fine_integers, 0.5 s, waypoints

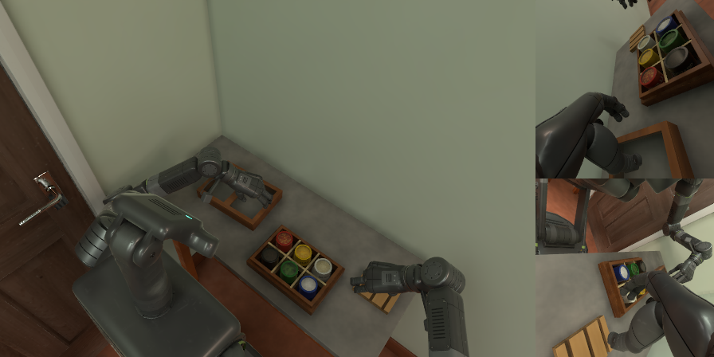R 449 -259 137, 25 18 -95, -58 82 0, 61, tips 15 8 124, 24 85 126, 6 85 125, -10 40 66, -21 39 60. L 470 187 103, 26 0 -97, -40 91 -11, 61, tips 15 -8 124, 23 -85 126, 6 -85 126, -10 -41 66, -21 -39 60. Camera -45 -315 1072, 49 42 -76, 66 -75 1
44887,-25939,13730,-8595,27118,1396,6128,1473,838,12429,2396,8450,12555,622,8483,12537,-965,4024,6575,-2089,3881,5980,46952,18663,10274,-6090,28188,-790,6137,1473,-841,12441,2336,-8457,12565,638,-8500,12562,-979,-4065,6643,-2107,-3871,5991

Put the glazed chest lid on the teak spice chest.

44909,-25918,13735,-8601,27122,1376,6161,1485,810,12426,2392,8445,12555,618,8475,12540,-1004,4081,6531,-2061,3886,5989,50320,29401,9697,-11556,28292,174,6121,1489,-813,12440,2331,-8449,12567,634,-8547,12563,-982,-4071,6642,-2081,-3864,5995
